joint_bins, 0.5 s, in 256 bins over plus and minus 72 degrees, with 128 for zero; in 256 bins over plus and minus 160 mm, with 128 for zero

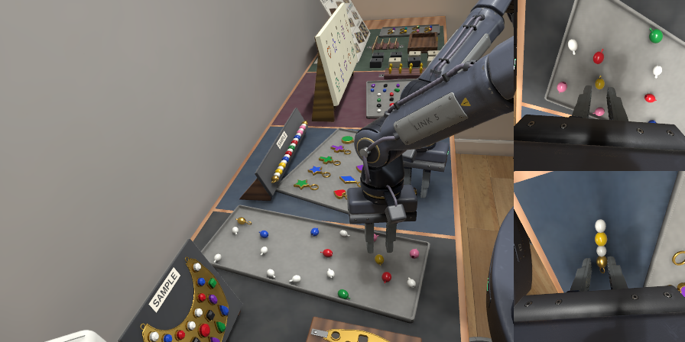R joints 8 30 42 120 -45 58 -29, 351 -87 855, 0 1 -100, 100 4 0, 25. L joints -50 20 -39 118 -9 51 134, 364 148 886, 0 0 -100, 91 42 0, 23. Torso joints 426. Base. Camera 205 719 1440, 49 -69 -53, -85 -50 -14

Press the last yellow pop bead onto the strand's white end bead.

136 127 132 129 134 120 121 57 131 131 129 130 130 122 126 54 128 128 128 128
